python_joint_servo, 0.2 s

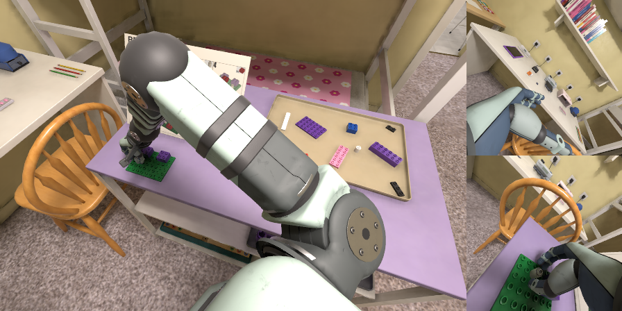R joints 124 -9 -6 92 -13 6 3, 607 -148 28, -1 5 -100, 99 15 0, 27, tips 12 19 105, 20 59 106, 6 59 105, -8 34 55. L joints 150 39 -21 142 -67 50 16, 501 261 257, 78 -62 9, -61 -73 31, 81, tips 13 10 103, 18 -89 104, 3 -89 105, -11 -90 102. Torso joints 625. Base. Head -47 53. Camera 104 -53 590, 40 -44 -80, -74 -68 0
right.servo_j([2.158, -0.150, -0.108, 1.598, -0.229, 0.099, 0.047])
right.gripper.move(0.027)
right.move_thumb(0.012, 0.019, 0.105)
right.move_index(0.020, 0.059, 0.106)
right.move_middle(0.006, 0.059, 0.105)
right.move_ring(-0.008, 0.034, 0.055)
left.servo_j([2.613, 0.677, -0.361, 2.473, -1.176, 0.865, 0.285])
left.gripper.move(0.081)
left.move_thumb(0.013, 0.010, 0.103)
left.move_index(0.018, -0.089, 0.104)
left.move_middle(0.003, -0.089, 0.105)
left.move_ring(-0.011, -0.090, 0.102)
torso.move(0.625)
base.move(0.000, 0.000, 0.000)
head.move(-0.827, 0.928)

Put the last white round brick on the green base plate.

right.servo_j([2.212, -0.151, -0.106, 1.623, -0.235, 0.070, 0.049])
right.move_thumb(0.013, 0.018, 0.105)
right.move_ring(-0.009, 0.034, 0.055)
left.servo_j([2.614, 0.679, -0.362, 2.474, -1.177, 0.864, 0.283])
head.move(-0.825, 0.928)
